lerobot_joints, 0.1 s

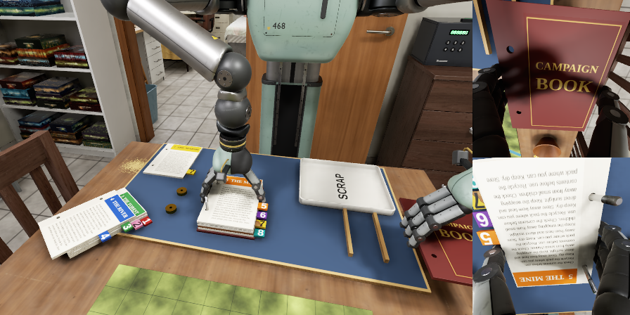R joints 95 26 -119 105 -64 -3 -101, 478 -131 42, 1 -2 -100, -3 -100 2, 126, tips 0 -77 144, 23 68 147, 0 68 147, -23 68 147. L joints 104 36 -123 78 -66 17 41, 615 293 120, 0 -4 -100, 4 100 -4, 126, tips 0 78 144, 23 -72 146, 0 -72 146, -23 -72 146. Torso joints 717. Base. Camera 1013 -24 506, -83 -15 -54, -17 99 -1
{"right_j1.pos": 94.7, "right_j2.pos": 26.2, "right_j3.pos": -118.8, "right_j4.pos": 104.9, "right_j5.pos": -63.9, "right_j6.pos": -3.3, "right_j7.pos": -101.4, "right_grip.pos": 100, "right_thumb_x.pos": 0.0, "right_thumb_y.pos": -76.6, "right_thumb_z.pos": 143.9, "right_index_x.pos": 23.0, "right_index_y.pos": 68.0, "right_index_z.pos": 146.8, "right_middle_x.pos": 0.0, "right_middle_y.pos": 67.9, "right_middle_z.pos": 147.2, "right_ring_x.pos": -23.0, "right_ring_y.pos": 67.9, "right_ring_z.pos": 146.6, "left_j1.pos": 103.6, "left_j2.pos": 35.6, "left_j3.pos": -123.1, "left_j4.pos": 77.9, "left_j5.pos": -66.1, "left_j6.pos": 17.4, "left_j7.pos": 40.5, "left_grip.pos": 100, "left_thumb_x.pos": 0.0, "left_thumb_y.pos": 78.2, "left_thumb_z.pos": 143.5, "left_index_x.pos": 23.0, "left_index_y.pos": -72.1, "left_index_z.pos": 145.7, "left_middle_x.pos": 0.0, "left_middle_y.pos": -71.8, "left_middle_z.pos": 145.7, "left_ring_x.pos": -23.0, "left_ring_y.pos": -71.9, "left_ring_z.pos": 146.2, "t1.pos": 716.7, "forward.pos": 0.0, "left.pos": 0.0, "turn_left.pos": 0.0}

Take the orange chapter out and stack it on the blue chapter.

{"right_j1.pos": 96.9, "right_j2.pos": 26.9, "right_j3.pos": -117.5, "right_j4.pos": 106.8, "right_j5.pos": -65.8, "right_j6.pos": -1.7, "right_j7.pos": -100.2, "right_grip.pos": 89, "right_thumb_x.pos": 0.0, "right_thumb_y.pos": -60.3, "right_thumb_z.pos": 149.5, "right_index_x.pos": 23.0, "right_index_y.pos": 58.8, "right_index_z.pos": 147.6, "right_middle_x.pos": 0.0, "right_middle_y.pos": 57.2, "right_middle_z.pos": 147.9, "right_ring_x.pos": -23.0, "right_ring_y.pos": 58.7, "right_ring_z.pos": 147.5, "left_j1.pos": 103.6, "left_j2.pos": 35.7, "left_j3.pos": -123.1, "left_j4.pos": 78.0, "left_j5.pos": -66.1, "left_j6.pos": 17.3, "left_j7.pos": 40.6, "left_grip.pos": 93, "left_thumb_x.pos": 0.0, "left_thumb_y.pos": 58.2, "left_thumb_z.pos": 150.0, "left_index_x.pos": 23.0, "left_index_y.pos": -63.0, "left_index_z.pos": 148.0, "left_middle_x.pos": 0.0, "left_middle_y.pos": -60.6, "left_middle_z.pos": 148.8, "left_ring_x.pos": -23.0, "left_ring_y.pos": -61.9, "left_ring_z.pos": 149.2, "t1.pos": 717.0, "forward.pos": 0.0, "left.pos": 0.1, "turn_left.pos": 0.0}
